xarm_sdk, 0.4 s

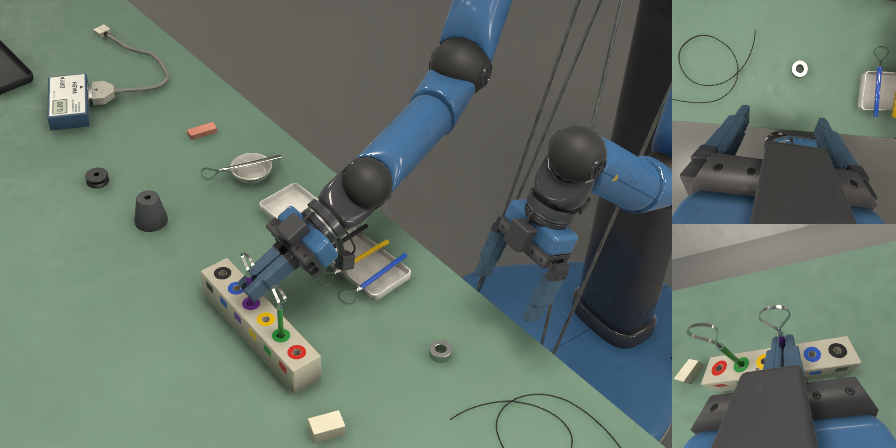R 757 33 84, 92 5 -39, 6 -100 0, 7. L 464 248 97, 39 0 -92, 0 -100 0, 94. Camera 1256 1006 1227, -40 -61 -68, -83 55 0
right.set_servo_cartesian([757.2, 33.4, 84.4, 179.6, -66.8, 3.6])
right.set_gripper_position(59)
left.set_servo_cartesian([464.2, 248.3, 96.5, -180.0, -23.1, 0.1])
left.set_gripper_position(850)

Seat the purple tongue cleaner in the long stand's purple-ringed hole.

right.set_servo_cartesian([757.4, 33.4, 80.1, 179.6, -66.8, 3.7])
right.set_gripper_position(177)
